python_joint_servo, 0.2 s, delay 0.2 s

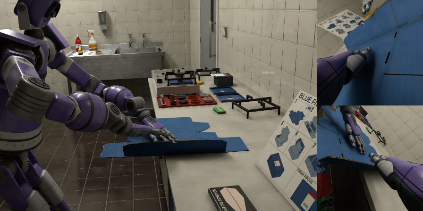R joints 85 71 -101 122 22 -28 40, 437 -200 919, 28 -4 -96, 70 70 18, 30, tips 55 104 75, 29 144 96, 4 153 102, -18 145 97. L joints 50 37 -59 92 52 -33 -11, 494 57 827, 18 -14 -97, -60 77 -22, 30, tips 56 -104 74, 26 -143 97, 4 -154 101, -18 -145 97. Torso joints 494. Base. Camera 413 -1324 1420, 7 96 -28, 100 -8 -4
right.servo_j([1.487, 1.247, -1.768, 2.136, 0.388, -0.495, 0.692])
right.gripper.move(0.030)
right.move_thumb(0.055, 0.104, 0.075)
right.move_index(0.029, 0.144, 0.096)
right.move_middle(0.004, 0.153, 0.102)
right.move_ring(-0.018, 0.145, 0.097)
left.servo_j([0.876, 0.645, -1.028, 1.604, 0.916, -0.578, -0.193])
left.gripper.move(0.030)
left.move_thumb(0.056, -0.104, 0.074)
left.move_index(0.026, -0.143, 0.097)
left.move_middle(0.004, -0.154, 0.101)
left.move_ring(-0.018, -0.145, 0.097)
torso.move(0.494)
base.move(0.000, 0.000, 0.000)

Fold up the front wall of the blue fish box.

right.servo_j([1.387, 1.113, -1.660, 2.288, 0.178, -0.894, 1.122])
right.gripper.move(0.029)
right.move_index(0.027, 0.143, 0.097)
left.servo_j([0.893, 0.632, -1.039, 1.589, 0.902, -0.640, -0.176])
left.gripper.move(0.015)
left.move_index(0.027, -0.139, 0.101)
left.move_middle(0.005, -0.140, 0.115)
torso.move(0.493)
